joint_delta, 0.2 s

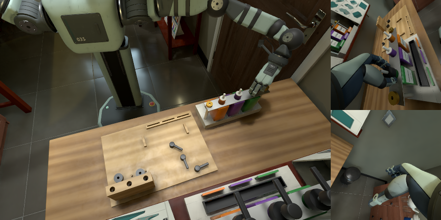R joints 169 36 40 88 78 -27 -37, 477 -329 1238, 0 1 -100, 96 -29 0, 81, tips 13 -10 103, 18 89 104, 3 90 105, -11 90 102. L joints 139 72 -21 38 -44 -78 -69, 368 647 942, -1 0 -100, -73 68 1, 32, tips 15 -17 105, 20 -61 105, 5 -62 105, -8 -34 49. Torso joints 697. Base. Camera 813 277 1536, -54 1 -84, 7 100 -3

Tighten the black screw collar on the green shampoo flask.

R500500500500500501500500 L519451295539301707744512t499507500i500493500m500494500r500500503
